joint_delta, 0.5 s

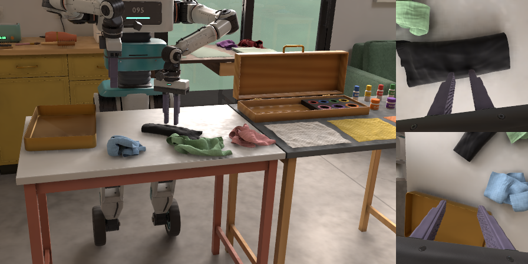R joints 104 19 -104 61 -65 100 -48, 517 -149 226, -26 0 -97, 97 -2 -26, 65. L joints 89 20 -110 88 90 -70 32, 471 74 41, 0 0 -100, -58 -81 0, 29. Torso joints 388. Base. Camera 2111 -300 618, -90 27 -35, 27 96 3

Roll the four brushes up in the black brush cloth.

L488496496492491509503501 B500500500
